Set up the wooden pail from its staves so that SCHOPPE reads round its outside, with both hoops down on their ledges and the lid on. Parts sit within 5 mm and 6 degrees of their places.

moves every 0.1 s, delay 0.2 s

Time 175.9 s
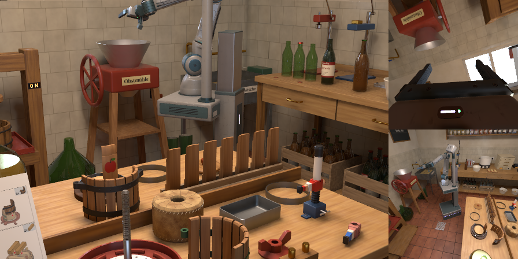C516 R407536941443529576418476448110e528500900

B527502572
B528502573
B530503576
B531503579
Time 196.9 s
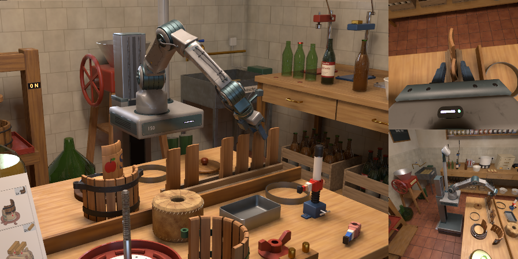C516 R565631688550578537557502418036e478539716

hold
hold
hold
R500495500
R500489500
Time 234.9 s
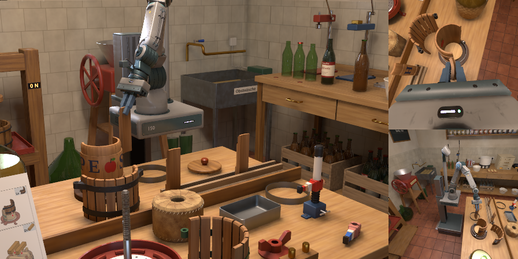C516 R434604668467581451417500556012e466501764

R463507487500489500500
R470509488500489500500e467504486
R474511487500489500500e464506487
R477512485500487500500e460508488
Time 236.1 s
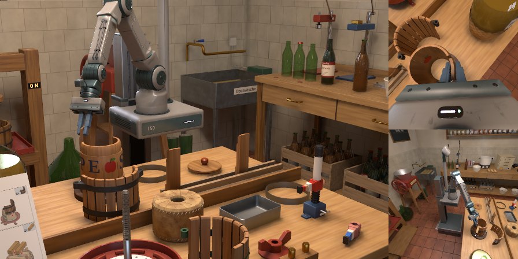C516 R405619648490581442402501518012e424511747

hold
R500500500
hold
hold
R500501500501501499500
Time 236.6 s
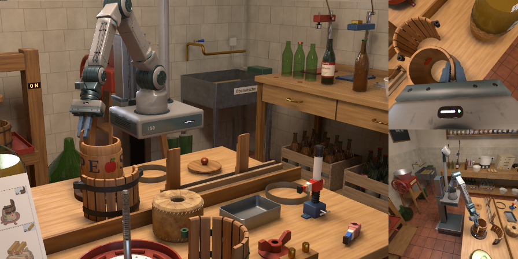C516 R406620646490581442402501518012e424513744

R499502498501503499500
R499504496501505499500
R500504495
R501503496500500500500
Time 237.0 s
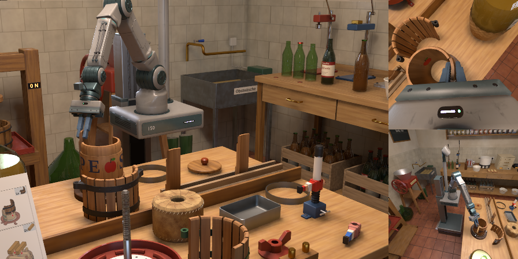C516 R405620645490581443402502520012e424513743

R500501497500497500500
R501502498500497500500
R501504499
R501506500
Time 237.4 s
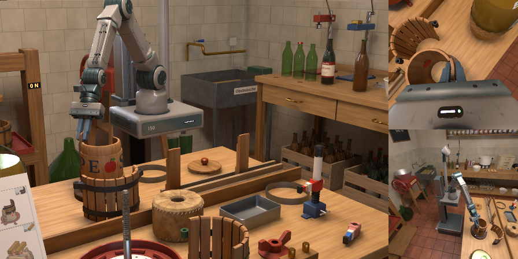C516 R405622644490582443402502520012e425514741

R500507500
R500506500500499500500
R501506500
R500506500
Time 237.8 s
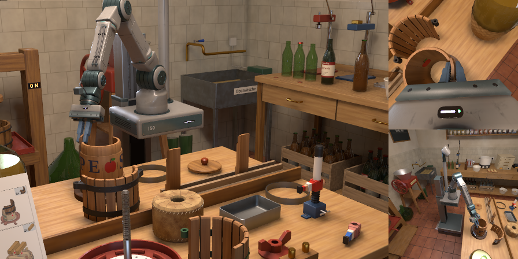C516 R406624644490582443402502519012e424515740

R500506500
R500506500500499501500
R501506500
R501506500
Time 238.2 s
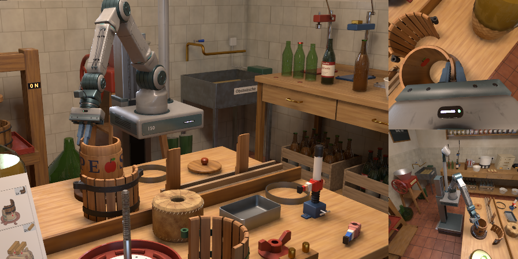C516 R406626643491582443402502518012e423517739

hold
hold
R500501500500500500518
hold
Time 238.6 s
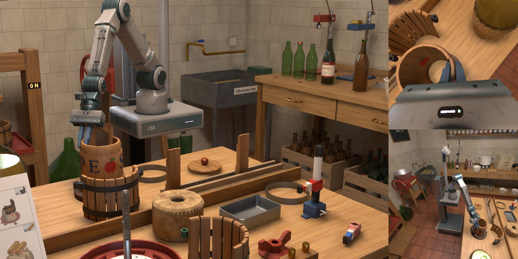C516 R406628643491581443402501518012e423517738

hold
hold
R500499500
hold
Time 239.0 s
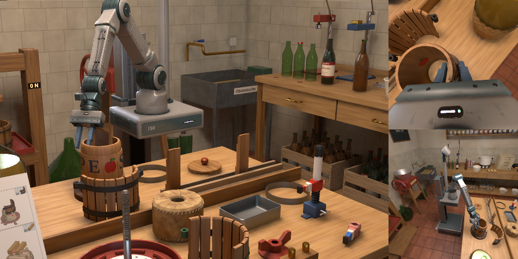C516 R406629643491582443402501518030e423518738

hold
hold
hold
R500495500
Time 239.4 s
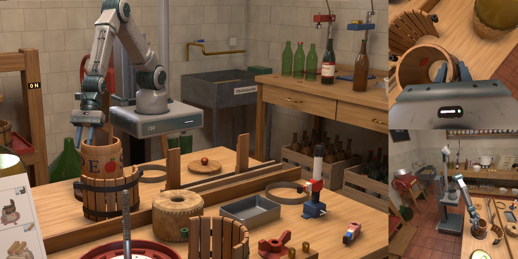C516 R406628643491582443402501518030e423518738

R501488500
R505478500
R512472500501501500500
R524466500502502500500
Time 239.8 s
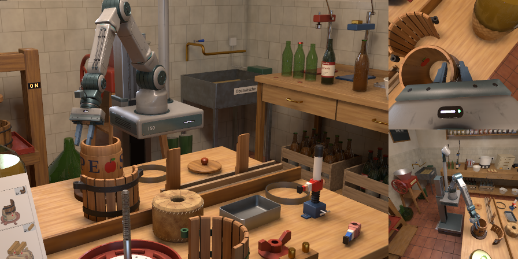C516 R406625643491582443402501518030e424517739

R536464500502504499500
R549465500502506499500
R557469502502507500500
R564475504502508500500
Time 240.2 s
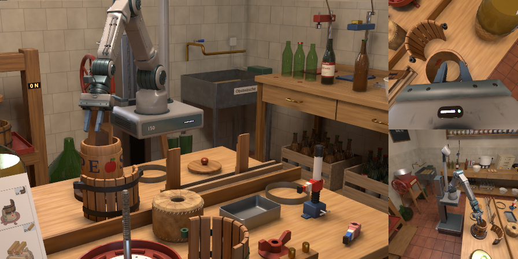C516 R417612643489583445402501521030e434510744

R565483508502508500503
R566492512501509500500
R568499514500509500500
R570504516499509500500
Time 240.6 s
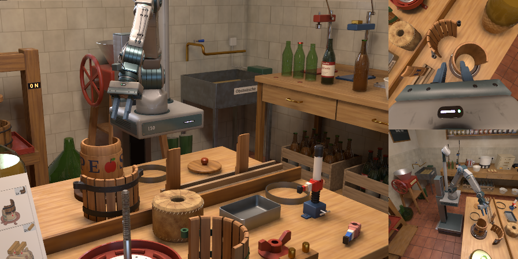C516 R438604645484584448405501531033e455506749

R570506518499509500500e543503512
R569507519499510501500e541506511
R569506519499510501500e540508510
R569507518499510501500
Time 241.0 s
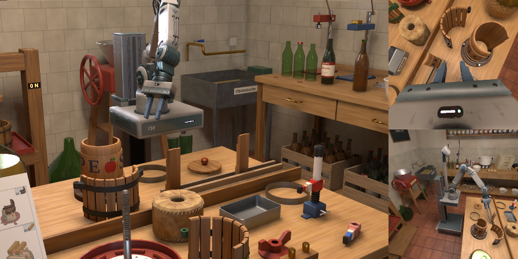C516 R468604652477584450410501544033e473506754

R569506519499510500500
R569506519499510500500
R569506519499509500500
R568507519499509501500
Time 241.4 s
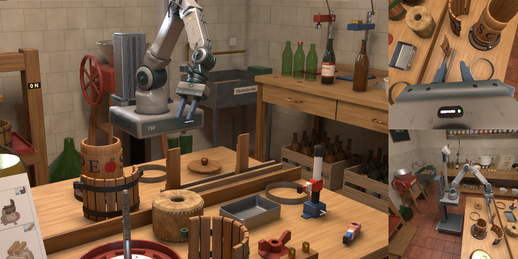C516 R495607660469582453417500556033e489510757

R567508519499510501500
R567507521499512501500
R565508521499514501503
R558510520499514502500
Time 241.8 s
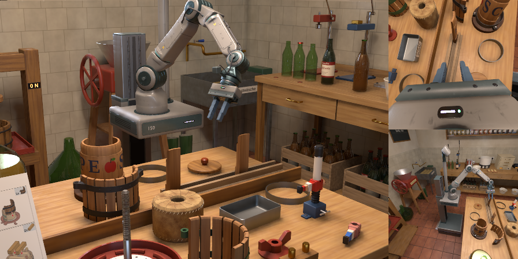C516 R522609668461581456426500567033e505518760

R548513517498513502500
R533513511499511502500
R519513506499508501500
R506511500
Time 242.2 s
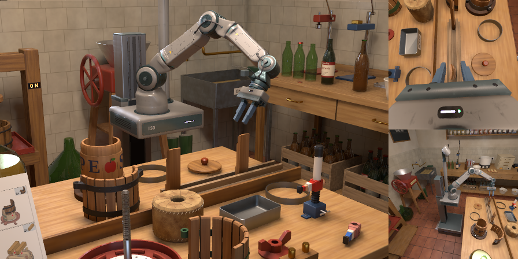C516 R544614676452579463439500580036e520531760

R499509498
hold
R498502499500500500500
hold
